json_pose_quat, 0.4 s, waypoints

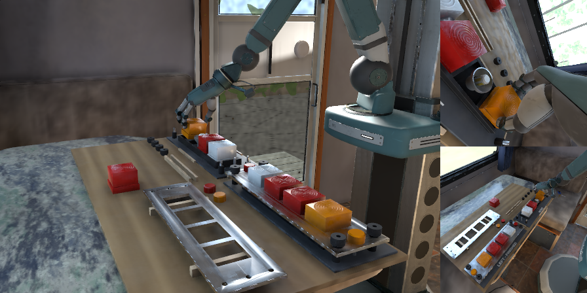R 516 -208 395, 8 -39 -92, 100 3 8, 50, tips 16 14 124, 24 79 125, 7 79 125. Base. Camera 941 862 681, -41 -86 -30, -90 43 0
{"arm": {"position": [0.516, -0.208, 0.395], "rotation": [0.171, 0.686, 0.698, -0.114], "gripper": 0.050, "thumb": [0.016, 0.014, 0.124], "index": [0.024, 0.079, 0.125], "middle": [0.007, 0.079, 0.125]}, "base": [0.000, 0.000, 0.000]}

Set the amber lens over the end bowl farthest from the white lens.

{"arm": {"position": [0.516, -0.206, 0.391], "rotation": [0.166, 0.685, 0.700, -0.115], "gripper": 0.036, "thumb": [0.016, 0.019, 0.124], "index": [0.024, 0.076, 0.125], "middle": [0.007, 0.076, 0.125]}}
